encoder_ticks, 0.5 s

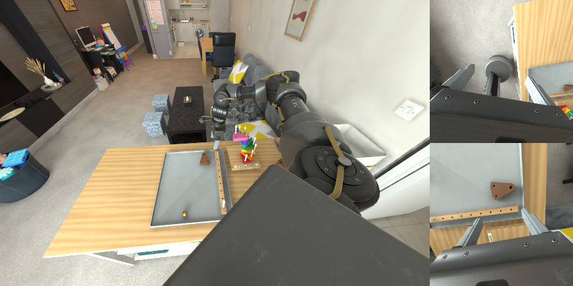R joints 90 60 -108 86 -63 6 63, 528 -471 181, 10 14 -99, 82 -58 0, 84. L joints 137 40 -125 120 -71 29 -170, 450 299 429, 0 0 -100, 44 -90 0, 110. Torso joints 917. Base. Head -45 45. Camera 107 -57 756, 50 -50 -71, -71 -71 0
3076,2730,814,3032,1326,2114,2760,84,3612,2500,623,3411,1244,2381,117,110,917,0,0,2048,1536,2559

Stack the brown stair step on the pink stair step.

2920,2636,870,3018,1400,1918,3432,84,3613,2500,623,3411,1244,2382,117,110,916,0,0,2048,1537,2559
